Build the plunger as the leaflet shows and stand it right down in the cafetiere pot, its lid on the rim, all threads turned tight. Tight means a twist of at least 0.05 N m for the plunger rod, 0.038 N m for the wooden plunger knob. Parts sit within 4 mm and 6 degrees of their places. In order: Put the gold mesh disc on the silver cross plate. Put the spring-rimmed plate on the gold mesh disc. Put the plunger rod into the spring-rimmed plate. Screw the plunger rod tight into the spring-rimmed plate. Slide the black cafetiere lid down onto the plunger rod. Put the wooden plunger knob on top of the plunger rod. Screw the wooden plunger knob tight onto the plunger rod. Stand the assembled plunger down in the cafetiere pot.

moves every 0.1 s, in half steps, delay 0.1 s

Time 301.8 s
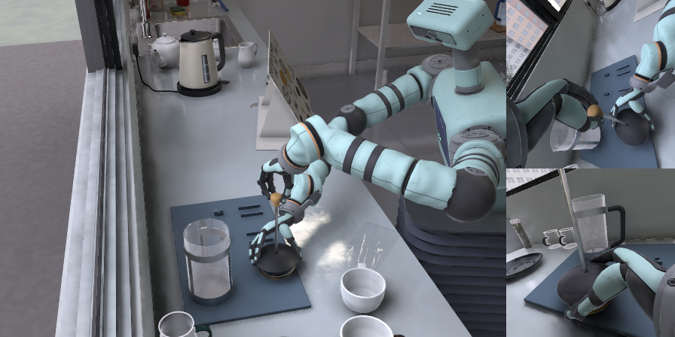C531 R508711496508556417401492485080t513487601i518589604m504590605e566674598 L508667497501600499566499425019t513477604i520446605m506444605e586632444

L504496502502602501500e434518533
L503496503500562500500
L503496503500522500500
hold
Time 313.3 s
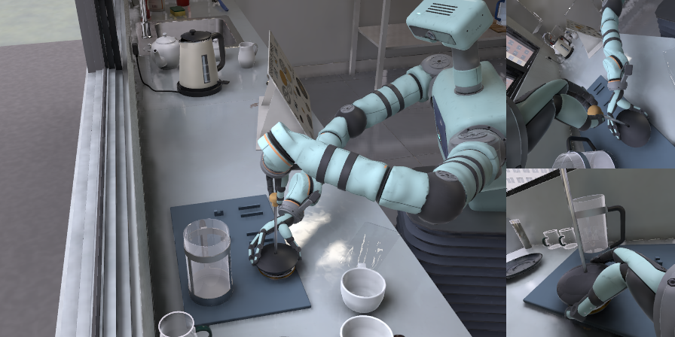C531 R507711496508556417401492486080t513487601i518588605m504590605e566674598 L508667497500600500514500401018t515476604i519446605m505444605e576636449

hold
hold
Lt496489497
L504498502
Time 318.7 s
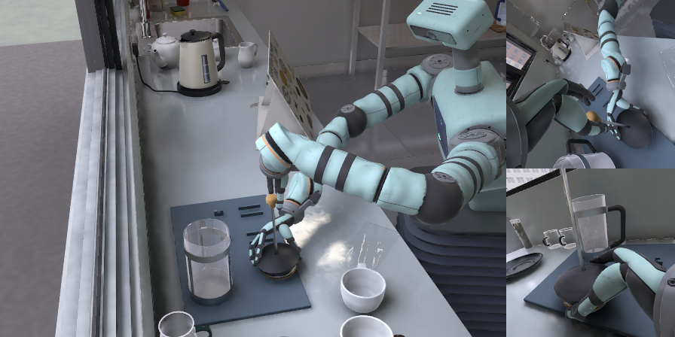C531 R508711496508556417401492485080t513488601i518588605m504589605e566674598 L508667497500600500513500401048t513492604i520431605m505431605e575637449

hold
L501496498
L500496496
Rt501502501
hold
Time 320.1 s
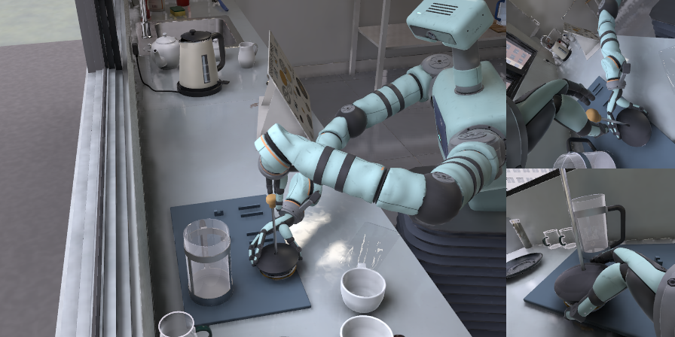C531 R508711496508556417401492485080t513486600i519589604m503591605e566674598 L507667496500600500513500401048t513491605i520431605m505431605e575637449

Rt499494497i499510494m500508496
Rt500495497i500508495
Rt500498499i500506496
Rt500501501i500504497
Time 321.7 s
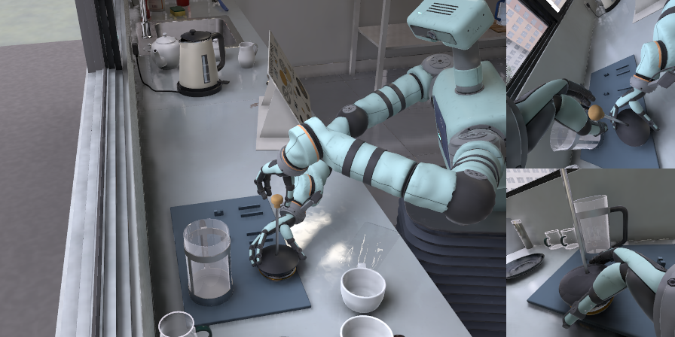C531 R508710495508556417401492485080t513480599i519585605m503593604e566673596 L508667496501600500578499437044t513489605i520433605m505432605e587633444

Rt499514504i498492502m501493501 L504496502501416503500
Ri498491502m501491501 L504496502502416501500
R504500502t498508502m501490502 L501496503500416500500e463490521
R506504502t499507502 L501496503498416499500
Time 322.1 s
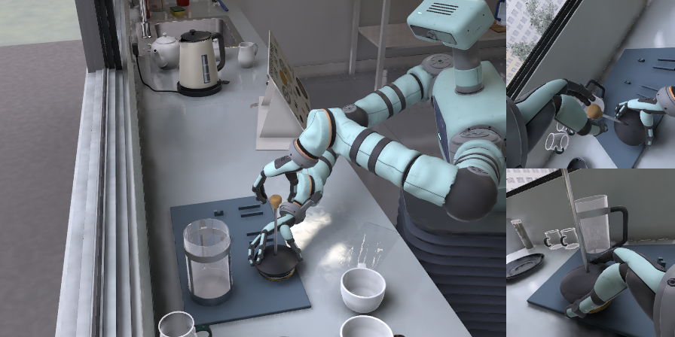C531 R508710495508556417401492485080t513488602i519585605m503595603e566673596 L508667496500600501600500496044t513489605i520433605m505432605e586632445

L503494503497418501500
L504496502497422501500
L502496501498436499500
L502496501498454499500
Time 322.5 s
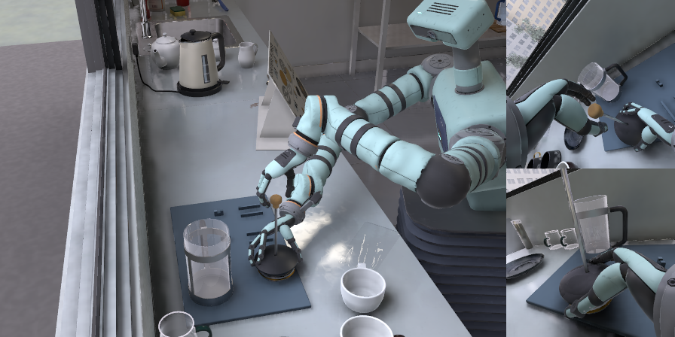C531 R508710495507555417401491485080t514488602i520584606m504594603e566674596 L508667496499600500583500556044t513489605i520433605m505432605e576629451

L502498501498476499500
hold
hold
hold
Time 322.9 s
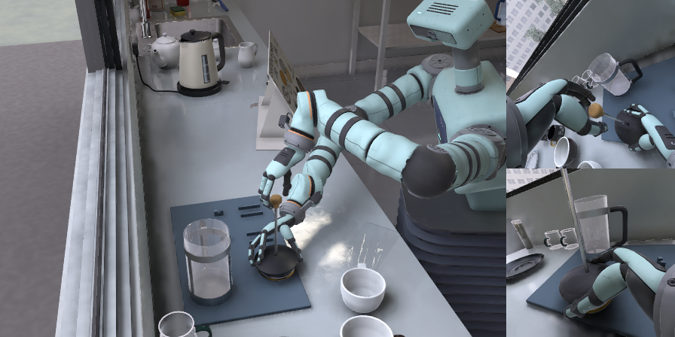C531 R508710495507555417401491486080t514488602i520585606m504595603e566674596 L508667496500600500569501572044t513489605i520433605m505432605e572627455

L499496502t500497500i500503500m500503500
L497496501t500494499
Lt500498500i500502500m500502500
Lt500496500i500505500m500505500
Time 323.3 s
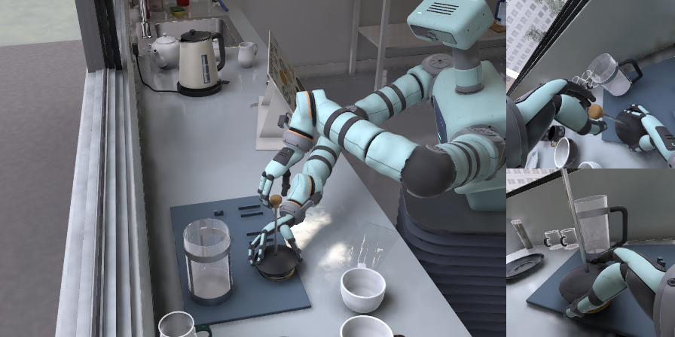C531 R508710495507555417401491486080t514488602i520585606m504595603e566674596 L507667496500600500569500572038t513485604i520435605m505435605e572627455

Lt500496500m500505500
Lt500496500i500505500m500505500
Rt498507501i496494501m502491501 Lt500496500i500505500m500505500
Lt500496500i500504500m500505500
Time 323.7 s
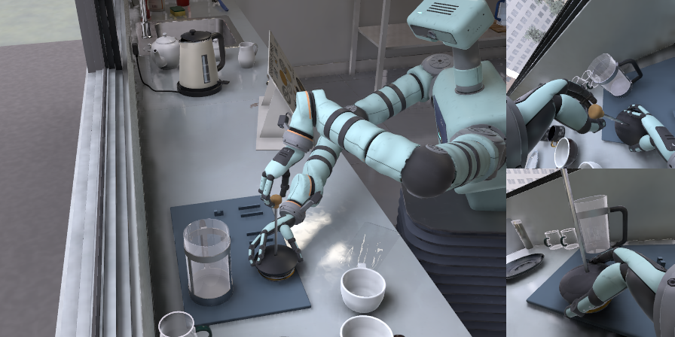C531 R508710495507555417401491485080t514488602i520585606m504595603e566674596 L507667496500600500569501572029t513482604i520440605m505440605e572627455

Lt500496500i500505500m500505500
Lt500496500i500505500m500501500
Lt500496500i500503500
Lt500499499m500502499
Lt501488497i499507498m500508497
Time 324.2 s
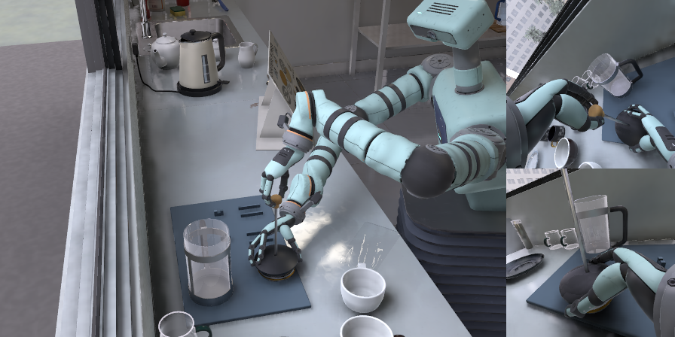C531 R508710495507555417401491486080t514489602i520585606m504594603e566674596 L507667496500600500569501572019t513477604i520445605m505444605e572627455

Lt502478492i498512496m500513495
Lt503472489i498515495m499515494
Li498514495
L502498501500504500500i498515495m499515494
L502500501500512500500
L502500501500522500500
L502500501500532500500
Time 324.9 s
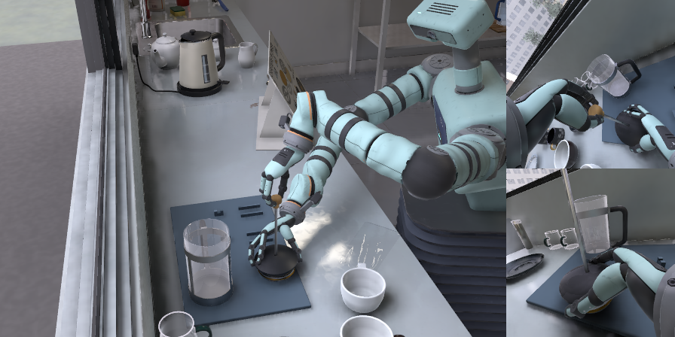C531 R508710495507555417401491486080t514489602i520585606m504594603e566674596 L507667496500600499572501569017t514476604i520446605m504446605e573628454

L502500501501540498500
L502500501501544498500
L501500503500544500500t498474489
Rt498505501i495493501m501491502 L501500503500540500500
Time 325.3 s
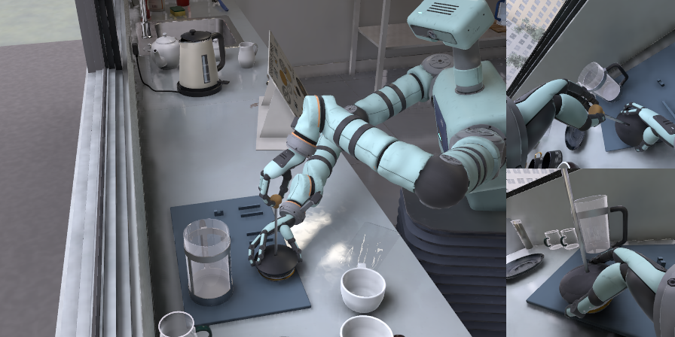C531 R508710495507555417401491486080t514489602i520585606m504595603e566674596 L507667496500600500589500546016t518475604i521446605m503447605e577630450

L503502503502532501500t494474489m501511495
L503500503502524501500
L501500503500514500500
hold
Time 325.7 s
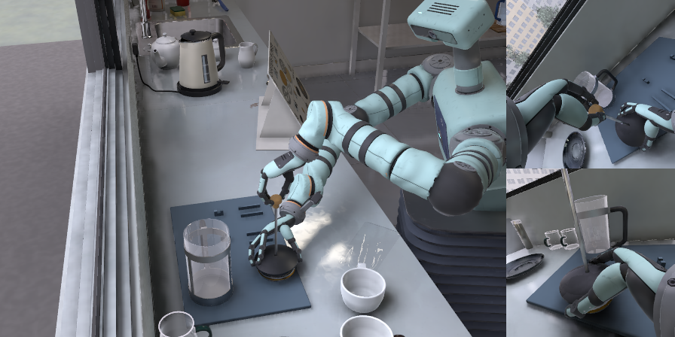C531 R508710495507555417401491486080t514489602i519585606m504595603e566674596 L507667495500600500597500523015t519475604i521446605m503447605e582631447

Lt492474489i497515494
hold
Lt494481493i498511496m501509496
Lt498493498i500504499m501503499
Lt501500500i501499500m500499500
Lt500501500i501499500m500499500
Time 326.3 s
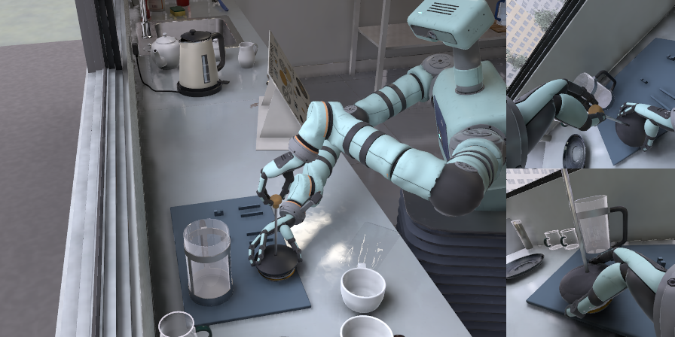C531 R508710495507555417401491486080t514489602i519585606m504594603e566674596 L507667496500600500598501522016t519475604i520446605m503447605e582631447

Lt500502500i500498500m500499500
Lt499502500i500498500m500498500
Lt498506500i500494500m500495500
Lt496509500i500492500m501490500
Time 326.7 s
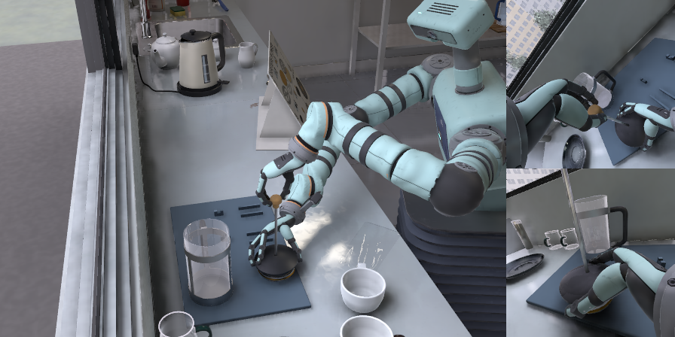C531 R508710495507555417401491486080t514489602i519585606m504594603e566674596 L507667496500600500598500521021t519478604i521444605m503444605e582631447

Lt495507500m502492500
Li499496500
Lt497502500m501499500
hold
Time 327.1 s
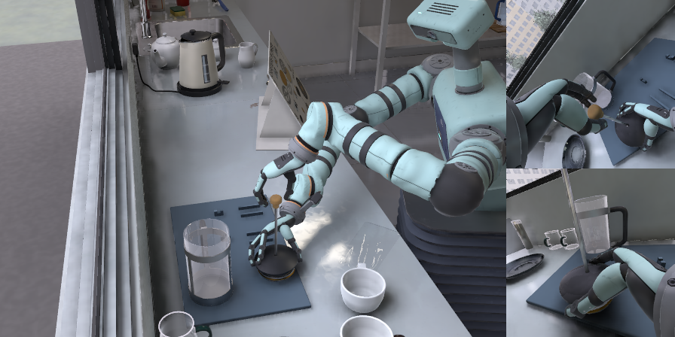C531 R508710495507555417401491486080t514489602i519585606m504594603e566674596 L507668496500600500598500521037t514485604i520436605m505435605e582631447

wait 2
L502496501t499497500i500503500m500503500
Lt499495500i500505500m500505500
Li500505500
Lt500496500i500505500m500505500
Lt500497500i500505500m500505500
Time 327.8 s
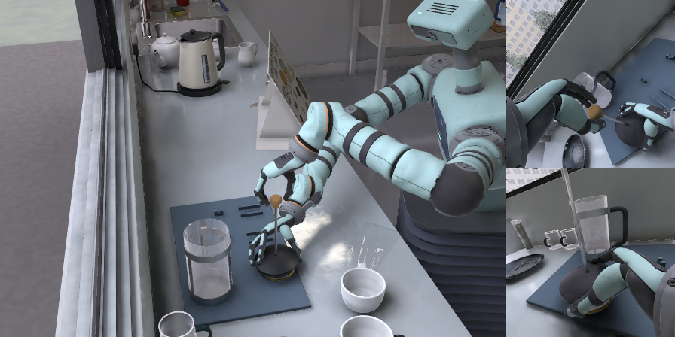C531 R508710495507555417401491486080t514489602i519585606m504594603e566674596 L507667496500600500598500521030t512482604i520440605m505439605e582631447

Lt500497500i500505500m500505500
Lt500497500i500505500m500505500
Lt500497500i500505500m501500500
Lt500501501i500501500m500501500
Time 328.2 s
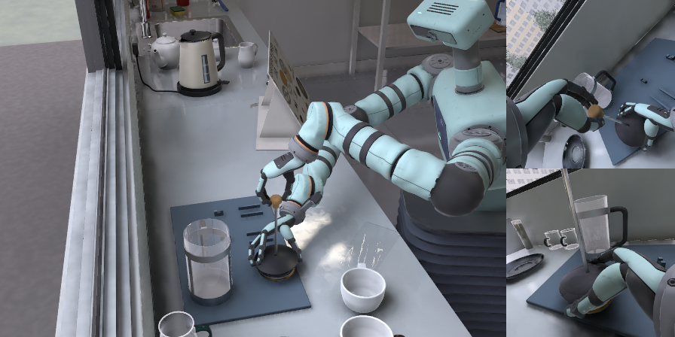C531 R508710495507555417401491486080t514489602i519585606m504594603e566674596 L507667496500600500598500521022t513479604i520445606m505444606e582631447

Lt501495499i499503499m500504499
Lt501489497i499506497m500507497
Li499506498
Li499507498
Lt501490497
hold
Lt501489497
Lm499506498
L503496503500502500500t501488497i499507498m499507498
L503496503500512500500t501487497i499508498
L502496501500522500500t501486496m500508497
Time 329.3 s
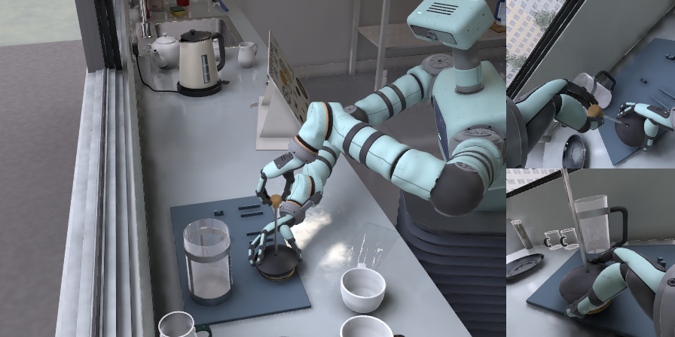C531 R508710495507555417401491486080t514489602i519585606m504594603e566674596 L507667496500600500598500521019t513477604i520446605m505445605e582631447

L502498501500534500500t501486496
L502498501500544500500i499509497
L502498501500548500500t499486496
L503498503500546500500
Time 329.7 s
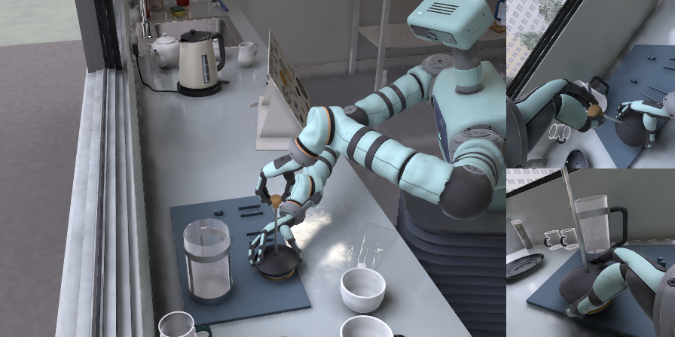C531 R508710495507555417401491486080t514489602i519585606m504594603e566674596 L507667496500600500600500496018t515477604i520446605m505446605e586632445

L503498503501536498500
L502498501500526500500t495486496i498507498
L502498501500514500500
hold
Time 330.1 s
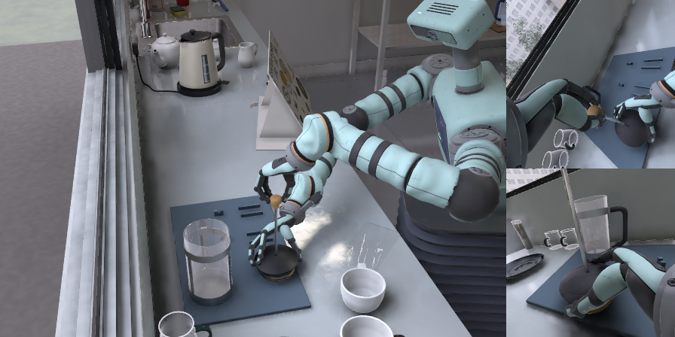C531 R508710495507555417401491486080t514489602i519585606m504594603e566674596 L507667496500600500595500468017t517476604i520448605m505446605e588632444

Lt493487496i499507498
hold
Lt495490497i500505498m500506498
Lt498497499i500502499m500502499
Lt500501500i500499500m500499500
Lt500501500i499498500m500499500
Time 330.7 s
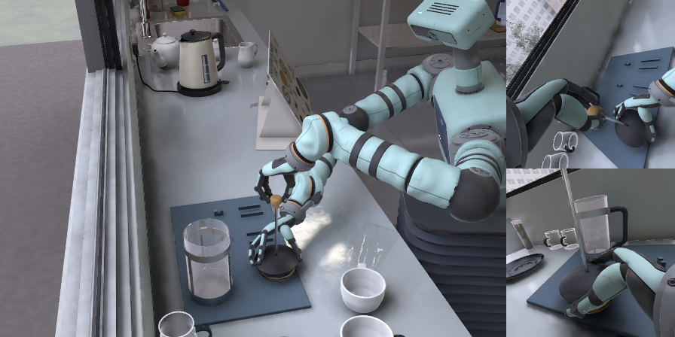C531 R508710495507555417401491486080t514489602i519585606m504594603e567674596 L507667496500600500594500467018t517477604i520447605m504445605e588632444

Lt500502500i499498500m500498500
Lt500502500i500497500m500498500
Lt499506500i500493500m500494500
Lt497508500i500491500m501492500
Lt497506500i500493500
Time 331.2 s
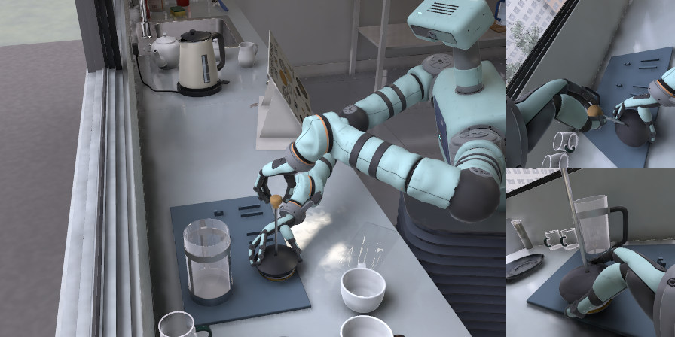C531 R508710495507555417401491486080t514489602i519585606m504594603e566674596 L507668496500600500594500467025t517480604i519443605m504442605e588632444

Lt497503500
L502496501500498500500
L502496501500482500500
L502498501500464500500
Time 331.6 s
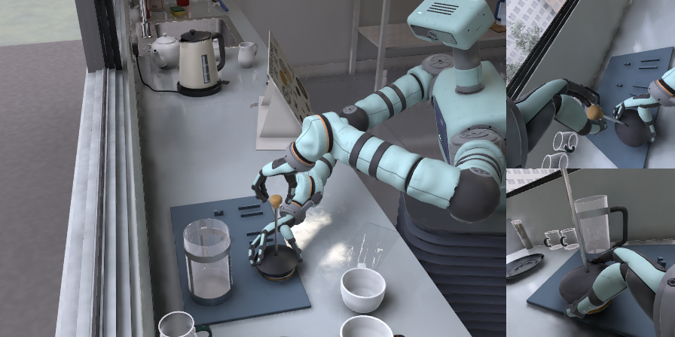C531 R508710495507555417401491486080t514489602i519585606m504594603e566674596 L507667496500600500594500467038t514486604i519436605m505435605e588632444

L499498502500446500500t499500500
L499496502500434500500
L502494501499442502500
L502494501499458502500t500497500i501502500m500502500e478490515
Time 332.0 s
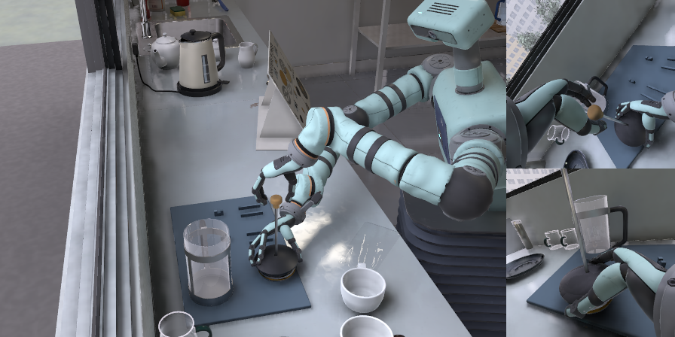C531 R508710495507555417401491486080t514489602i519585606m504594603e566674596 L507668496501600501600499505038t513486604i519436605m505435605e584632445

L501498503498478499500t500495500i501504500m500504500
Lm500504500
L502498501t500496500i500504500m500504500
Lt500497500i500504500m500504500
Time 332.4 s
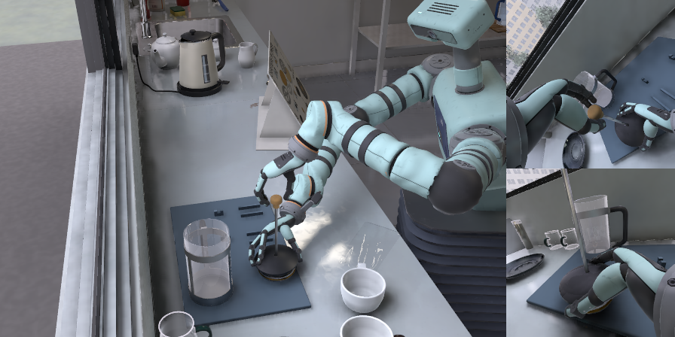C531 R508710495507555417401491486080t514489602i519585606m504594603e567674596 L507667496500600500597500525031t513483604i520439605m505438605e582630447

Lt500497500m500504500
Lt500497500i500504500m500504500
Lt500497500i500504500m500504500
Lt500497500i500504500m500499500
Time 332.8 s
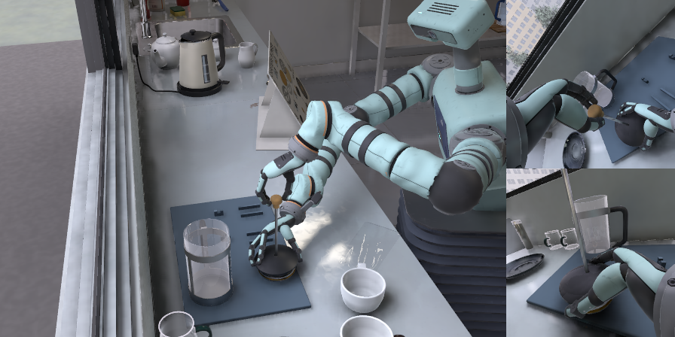C531 R508710495507555417401491486080t514489602i519585606m504594603e567674596 L507667496500600500597500525024t513479604i520443605m505443605e582630447

Lt500501500i500504500m500499500
Lt500496499i499501500m500503499
Lt501490497i499504498m500506498
Lt500491498i499503499m500505499
Lt500491498i499504499m500505499
Lt500491498
